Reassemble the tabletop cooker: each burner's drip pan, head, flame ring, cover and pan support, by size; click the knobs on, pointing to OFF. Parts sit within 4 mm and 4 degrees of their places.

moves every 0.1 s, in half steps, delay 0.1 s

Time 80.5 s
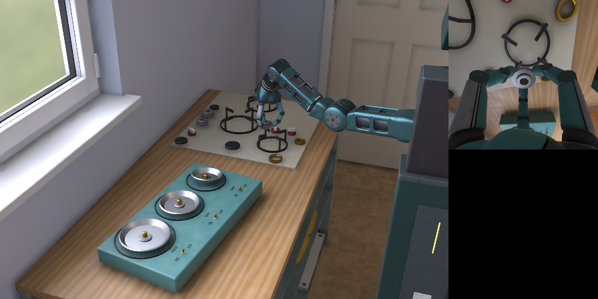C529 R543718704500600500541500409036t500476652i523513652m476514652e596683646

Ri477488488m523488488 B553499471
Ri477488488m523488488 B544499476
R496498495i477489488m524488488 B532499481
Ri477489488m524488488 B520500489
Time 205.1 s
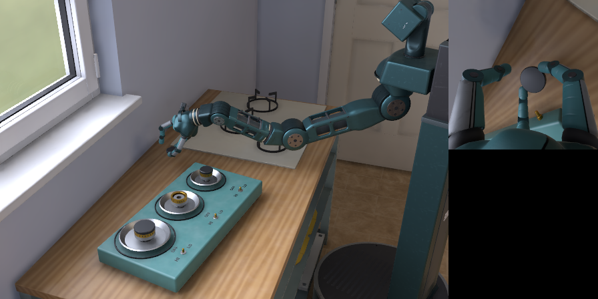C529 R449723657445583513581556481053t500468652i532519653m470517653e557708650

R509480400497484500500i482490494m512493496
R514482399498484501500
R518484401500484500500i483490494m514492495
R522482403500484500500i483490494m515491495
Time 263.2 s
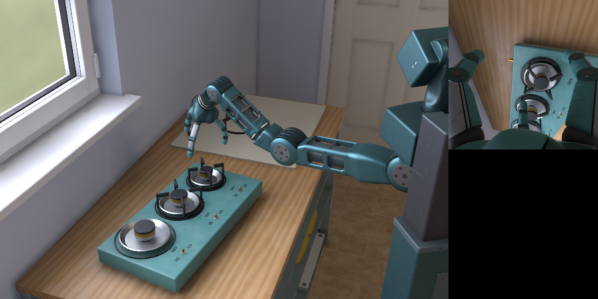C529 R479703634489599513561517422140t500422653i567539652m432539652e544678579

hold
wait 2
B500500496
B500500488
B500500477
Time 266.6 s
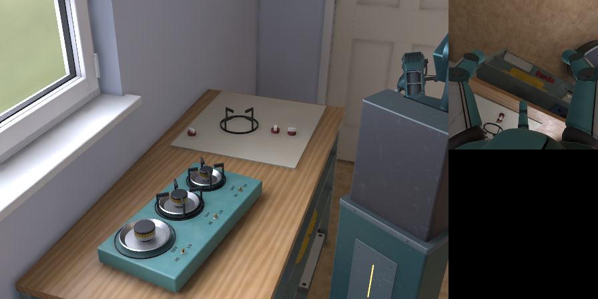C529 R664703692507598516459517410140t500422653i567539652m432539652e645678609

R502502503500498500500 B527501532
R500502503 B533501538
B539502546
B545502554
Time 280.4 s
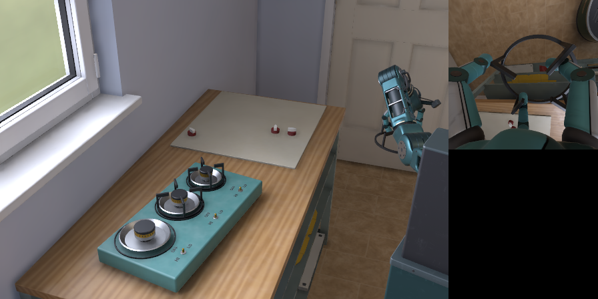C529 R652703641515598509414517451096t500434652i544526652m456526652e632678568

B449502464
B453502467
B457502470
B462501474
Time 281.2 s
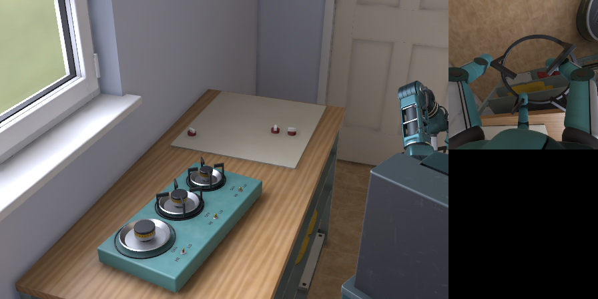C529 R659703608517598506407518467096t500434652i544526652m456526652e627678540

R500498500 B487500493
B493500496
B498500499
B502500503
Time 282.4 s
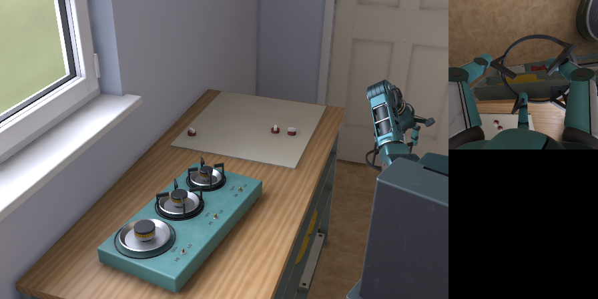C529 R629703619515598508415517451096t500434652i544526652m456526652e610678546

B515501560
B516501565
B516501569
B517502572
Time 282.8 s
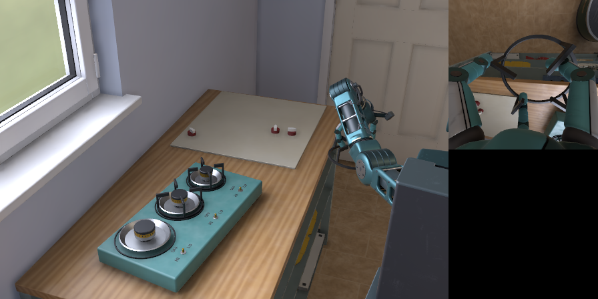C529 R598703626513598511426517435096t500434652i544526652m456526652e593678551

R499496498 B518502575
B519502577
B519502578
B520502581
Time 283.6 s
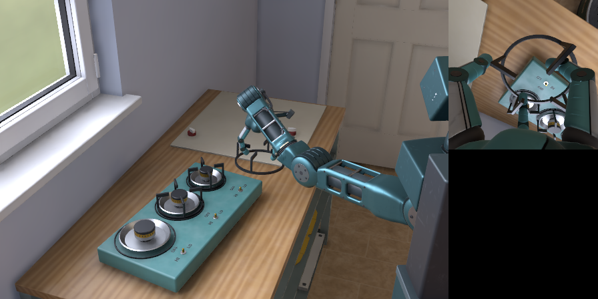C529 R519703617506598516466517408096t500434652i544526652m456526652e551678548

B519502579
B518502575
B517502573
B516502569
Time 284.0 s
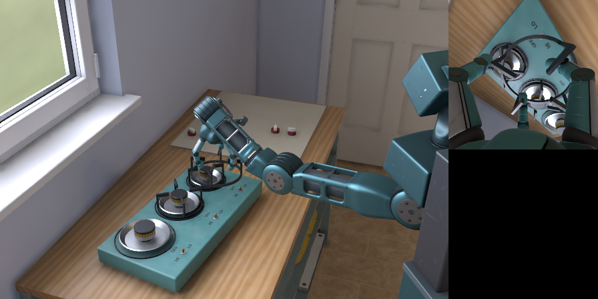C529 R485703599502598517489517402096t500434652i544526652m456526652e532678540

B515502565
B514502561
B513502555
B512502550
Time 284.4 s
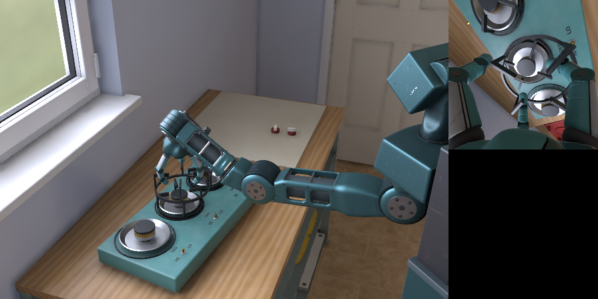C529 R461703578499598517508518402096t500434652i544526652m456526652e519678530

R501498502 B510502543
B509502538
R503496500 B507502532
R503496500 B505502525
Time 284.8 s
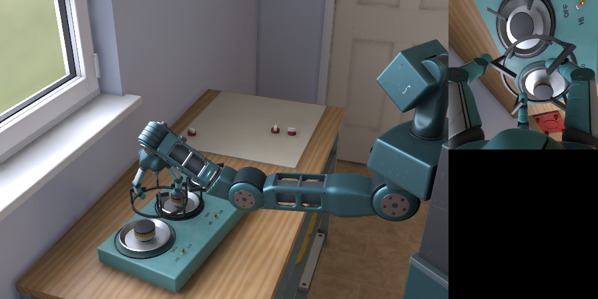C529 R449703564497598517520518404096t500434652i544526652m456526652e512678523

B504502519
B503502513
R501498502
hold
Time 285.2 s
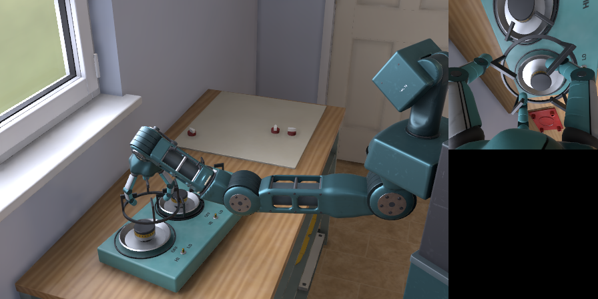C529 R445703560496598517523518404096t500434652i544526652m456526652e510678521

R503496500
hold
hold
hold
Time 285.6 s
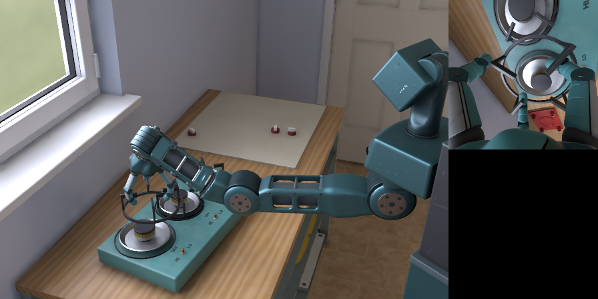C529 R445703560496598517523518404096t500434652i544526652m456526652e510678521

hold
hold
R496506484503498500500 B500500500
R487514465504496502500
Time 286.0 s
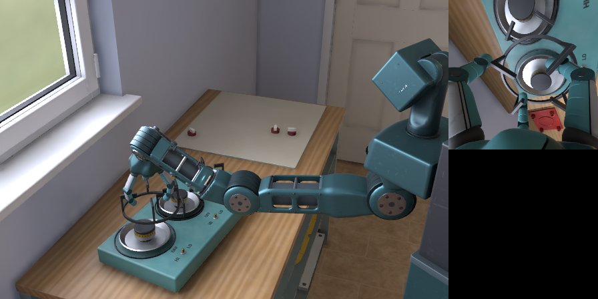C529 R445704558496598518524518405096t500434652i544526652m456526652e510679520

R481520450507494503500
R480522448507494503500
R490526465504496502500
R497526490
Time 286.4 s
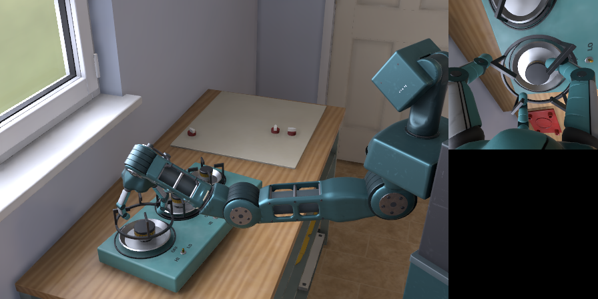C529 R441709549493597522527523407096t500434652i544526652m456526652e510684513

R500526500
R501526502
R500524500
R502524499
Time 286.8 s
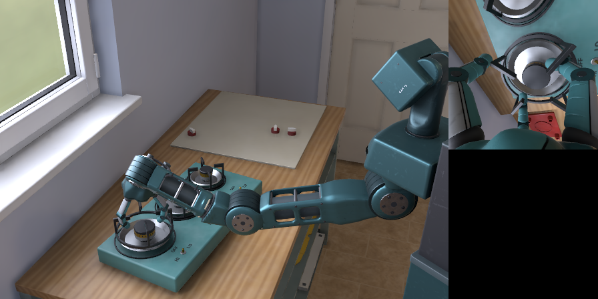C529 R441715549493597522527523407096t500434652i544526652m456526652e511688513

R502522499
R500520500
R500518500
R502516499
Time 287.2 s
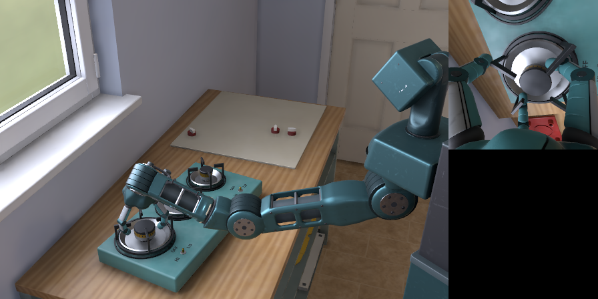C529 R441721549493597522527523407096t500434652i544526652m455526652e511691513

R502508499
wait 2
R500502500t500504500i502501500m499501500
Rt500501500i507504500m493504500
Rt500498500i513507500m487508500
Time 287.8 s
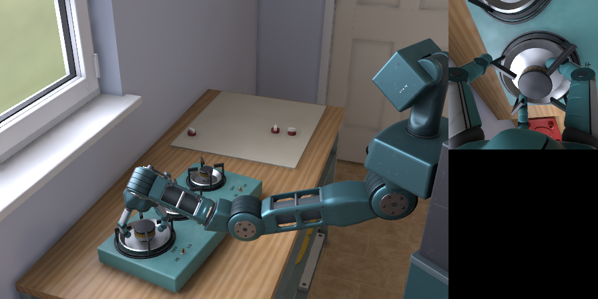C529 R441722549493597522527523407099t500434652i547527653m454527653e512691513

Rt500496500i513508500m486508500
hold
hold
hold
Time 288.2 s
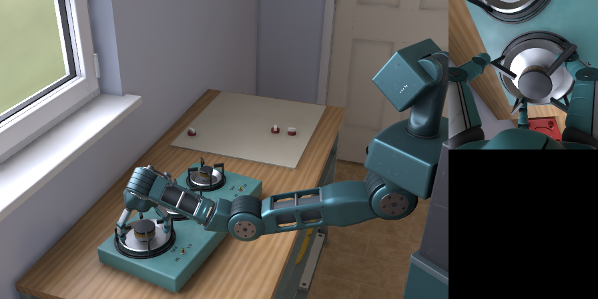C529 R441722549493597522527523407122t500430652i560534653m440535653e512691513

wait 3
R500494500
R502484499
R504468495
R503450490
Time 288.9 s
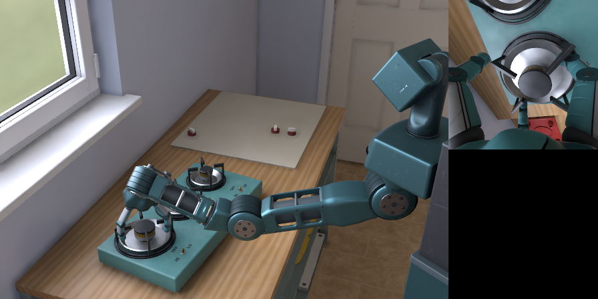C529 R441720548493597522527523407122t500430652i560534653m440535653e511690512

R501454492
R500478497
hold
hold
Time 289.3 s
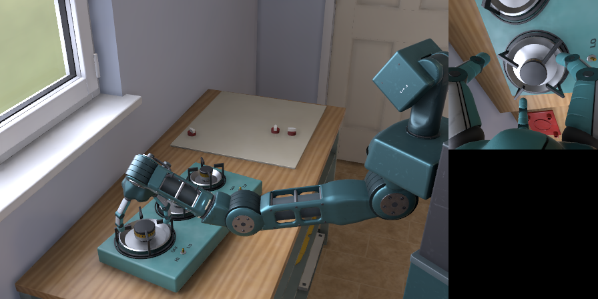C529 R441712547493597522527523407122t500430652i560534653m440535653e510687512

hold
hold
R500496480492488496500t500509500i495497500m505497500
R499492461481478491500t500515500i491495500m509495500
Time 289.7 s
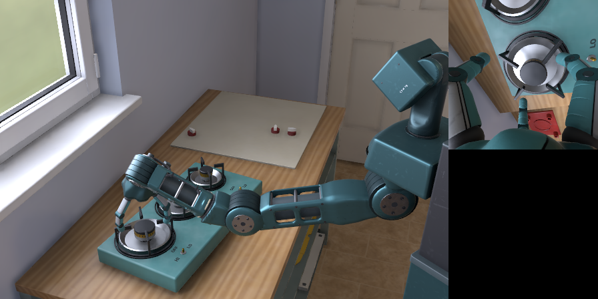C529 R441712545494598519531520407120t500432652i559534653m441534653e510687512

R498490457477476489500i490494500m510494500
R498490460477476489500t500506500i490494500m510494500
R497492468483482493500t500502500i490494500m510494500
R498494480488488497500t500502500i490494500m510494500
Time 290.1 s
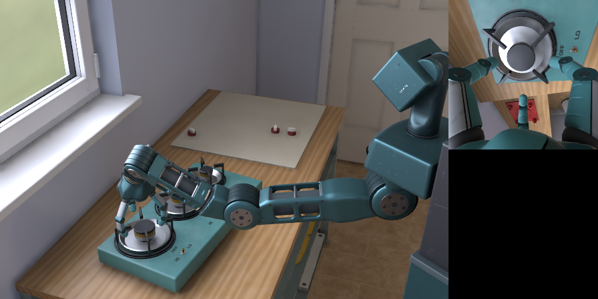C529 R441710536499600503547503412092t500445652i546527653m453527653e509681512

R499498488t500505500i490494500m510494500
Rt500507500i490494500m510494500
Rt500511500i490494500m510494500
Rt500512500i490494500m510494500
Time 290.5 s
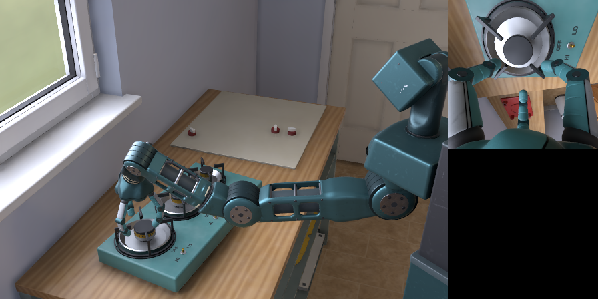C529 R441710535500600500549501413068t500453652i534520653m465520653e509681513

Rt500512500i495497500m505497500
Rt500511500i496498500m504498500
Rt500503499i494497498m506497498
Rt500501500i499499500m502499500
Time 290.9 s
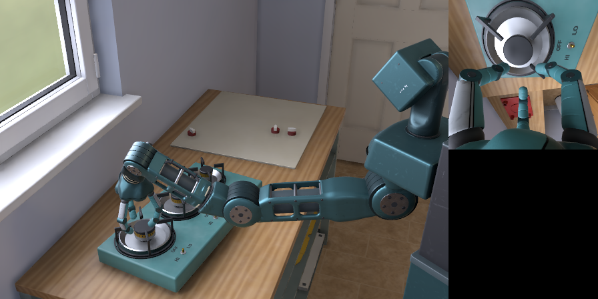C529 R441710535500600501549501413049t500466652i527516652m472516652e509681513

Rt500501500i499499500m501499500
Rt500507499i494496498m506497498
Rt500501500i501501500m499500500
Rt500501500i499500500m501499500
Rt500499501i504502501m496502501 B500500498
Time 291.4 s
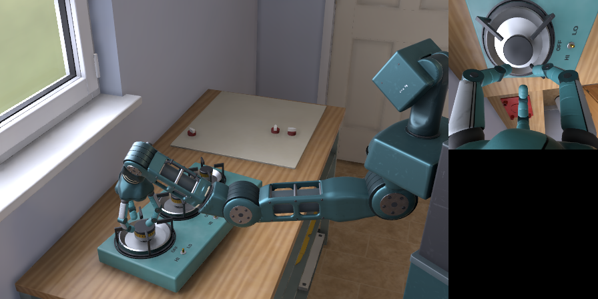C529 R441710535500600501549501413042t500468652i524514651m475514651e509681513

B499500493
B497500486
R501500502 B496500479
R502500503 B495500472
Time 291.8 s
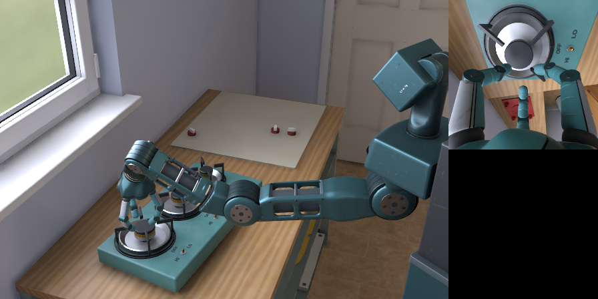C529 R443710539500600501547501412047t500468652i527515652m473516652e511681515

B493500464
B492500458
B491500452
B490500447
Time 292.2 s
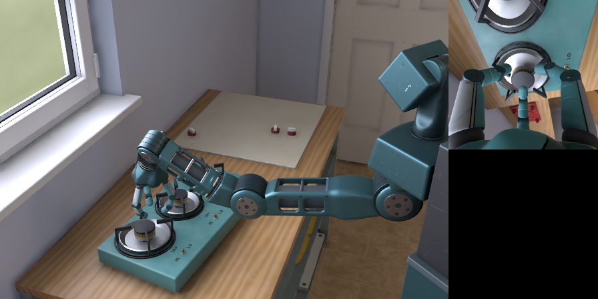C529 R452710555500600501536501407047t500468652i527516652m473516652e517681525

R501500502 B489501441
B489501436
B488501432
B487501429
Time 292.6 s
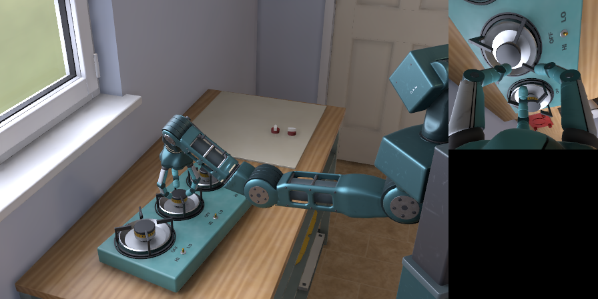C529 R470710579500600501518501402047t500468652i527516652m473516652e529681537

B486501424
B485501422
R501498502 B485501421
B485501419
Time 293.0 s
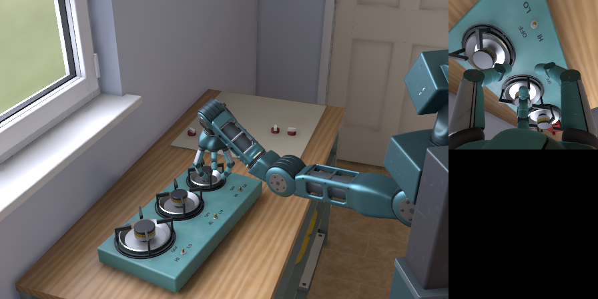C529 R498710602500600501494501400047t500468652i527516652m473516652e546681548

B485501418
B485501418
B486501419
B486502420
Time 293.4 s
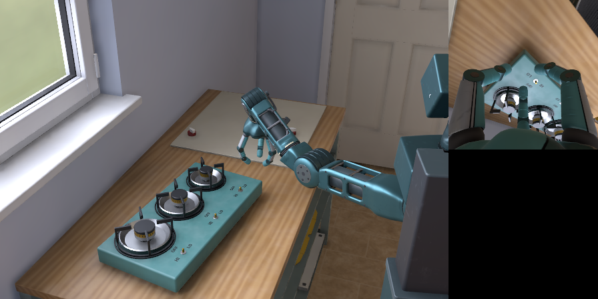C529 R534710620500600501469501405047t500468652i527516652m473516652e566681555

B486502422
B486502425
R499500498 B487501428
B488501433
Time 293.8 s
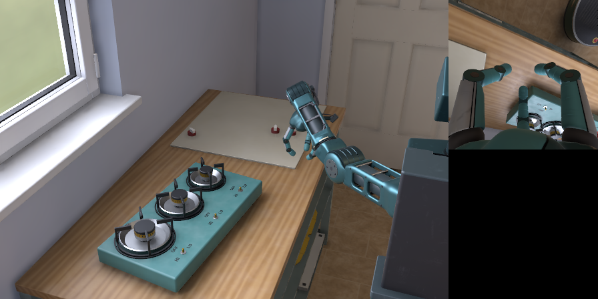C529 R571710628500600501447501415047t500468652i527516652m473516652e586681557

B488501436
B489501441
B490501446
R497500500 B492501452
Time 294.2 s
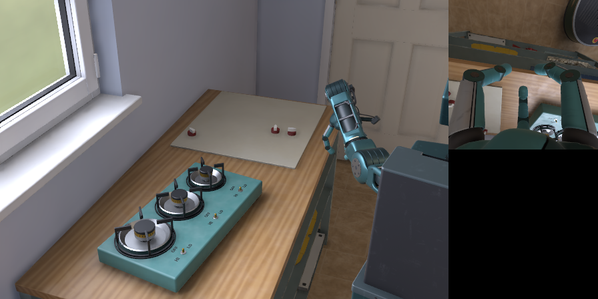C529 R601710627500600501432501426047t500468652i527516652m473516652e602681555

B493501458
B494501465
B495501472
B496501479
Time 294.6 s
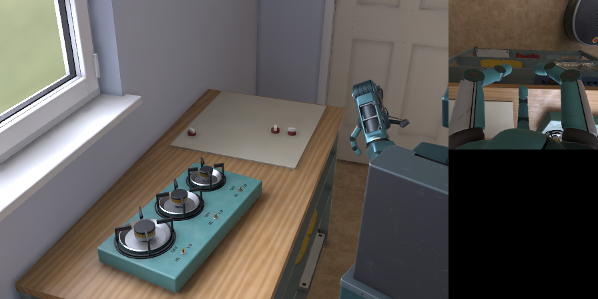C529 R619710624500600500424501435047t500468652i527516652m473516652e611681552

B497501485
R497500500 B499501493
B503501499
R498500501 B508501505
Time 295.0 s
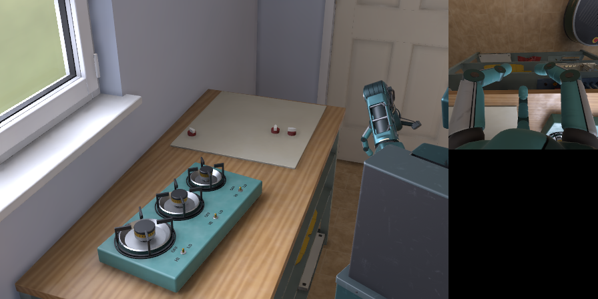C529 R624710622500600501422501438047t500468652i527516652m473516652e613681552

B515501509
R502502503498500501500 B522501513
B529501515
B536501519
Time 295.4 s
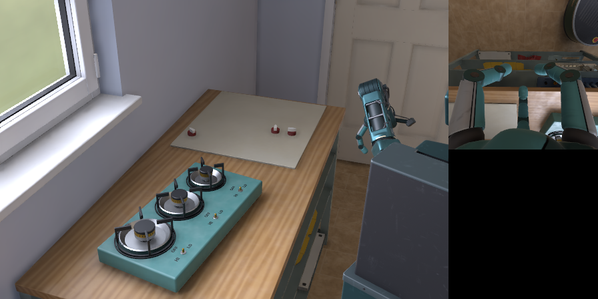C529 R620710629500600500425500434047t500468652i527516652m473516652e613680559

B541501524
R498500501 B547501528
B552501533
B557502537
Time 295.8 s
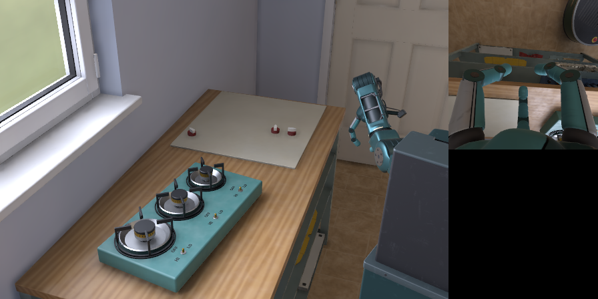C529 R617710644500600500431500427047t500468652i527516652m473516652e616680575

B560502541
B563502543
B567502546
B569502548
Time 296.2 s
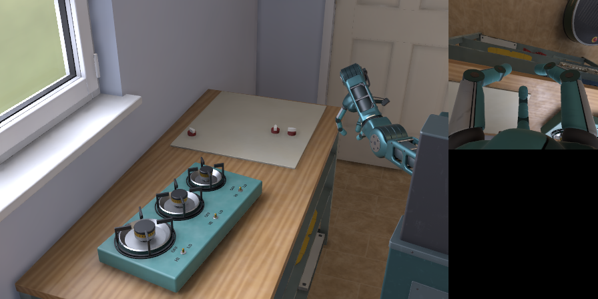C529 R608710665500600500442500419047t500468652i527516652m473516652e617680598

B570503550
B571503552
B570503551
B569503550
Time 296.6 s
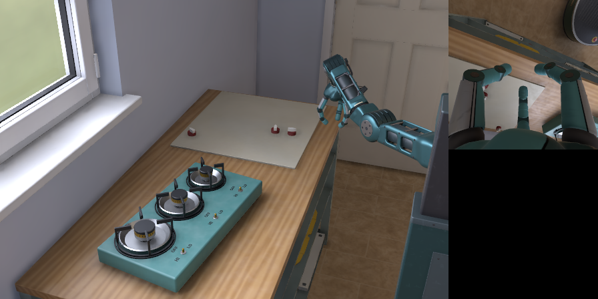C529 R594710688500600500455500410047t500468652i527516652m473516652e614680622

R499500498 B568503550
B566503548
B563503546
B559502543
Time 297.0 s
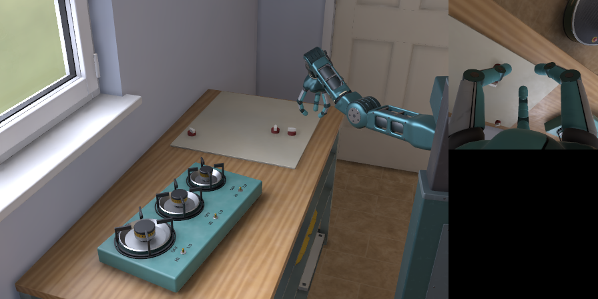C529 R578710707500600500470500405047t500468652i527516652m473516652e607680644

B554502539
B550502537
B545502533
B539501528
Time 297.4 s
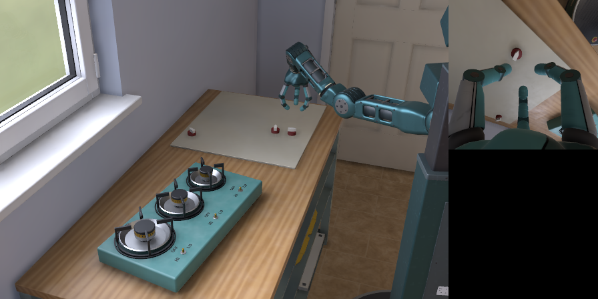C529 R563710720500600500482500402047t500468652i527516652m473516652e600680661

B533501523
R502498499 B527501519
B520501513
R503498500 B512500507
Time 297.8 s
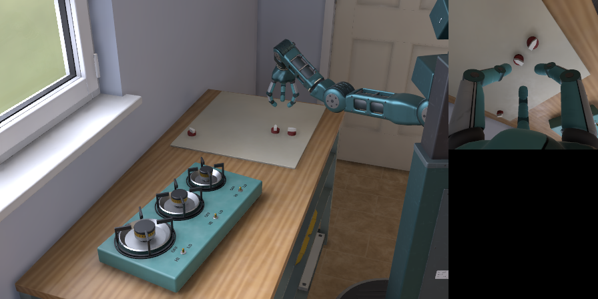C529 R553711727500600500489500401047t500468652i527516652m473516652e595680669

B505500503
hold
hold
hold
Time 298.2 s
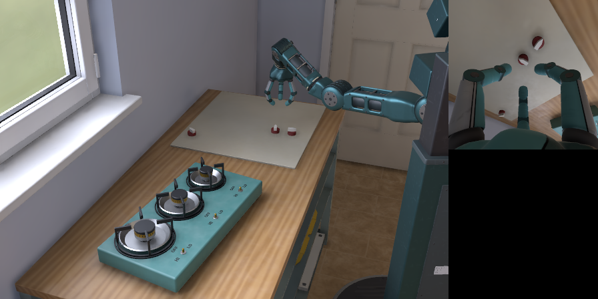C529 R553710728500600500489500401047t500468652i527516652m473516652e595680671

hold
R500500500
hold
hold
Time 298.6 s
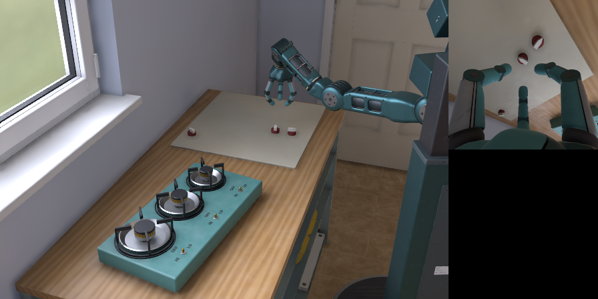C529 R552710728500600500489500401047t500468652i527516652m473516652e595680670

hold
hold
R497522500
R492548499
